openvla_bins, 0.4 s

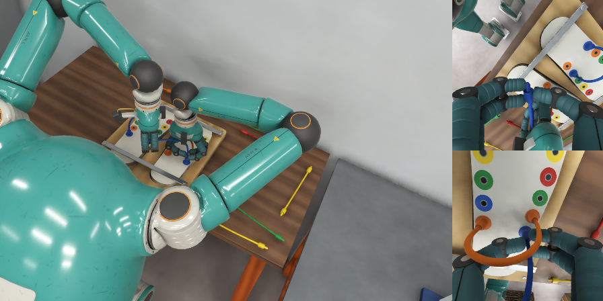R -113 17 1167, -4 65 76, 99 11 -3, 3, tips 0 -11 129, 12 9 131, -12 10 131. L -204 -18 1058, -13 62 77, -18 -78 60, 6, tips 0 14 130, 12 -9 131, -12 -9 130. Base. Camera 1752, 15 -63 -76

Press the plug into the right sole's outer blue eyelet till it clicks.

128 129 130 128 130 127 0 128 132 128 128 123 128 128 123 128 128 128 128 128 128 128 0 128 128 128 128 128 128 128 128 128 128 128 128
